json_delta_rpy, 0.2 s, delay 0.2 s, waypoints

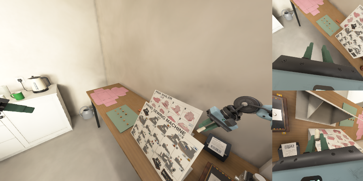R 472 -358 1062, 20 46 -86, 45 74 50, 17. L 374 414 1255, 67 -16 -73, -23 -97 0, 30. Base. Camera 115 3 1465, 89 2 -45, 2 -100 0

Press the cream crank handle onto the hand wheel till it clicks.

{"right": {"position": {"x": -0.3, "y": -0.4, "z": -0.1}, "rotation": {"roll": 0.1, "pitch": 0.0, "yaw": 0.0}, "grip": 0.09}, "left": {"position": {"x": 0.7, "y": -0.7, "z": 0.7}}, "base": {"forward": 3.0, "left": -15.7, "turn_left": -6.3}}
